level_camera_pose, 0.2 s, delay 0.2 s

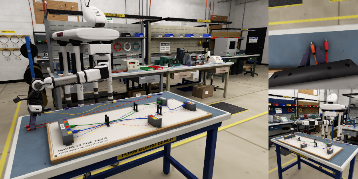R -551 414 859, -21 96 -17, -61 0 79, 21. Base. Camera 437, 0 25 97, 100 1 0
R362604465479596483439500579021 B500500500

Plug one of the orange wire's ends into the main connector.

R362605465479596483439500579000
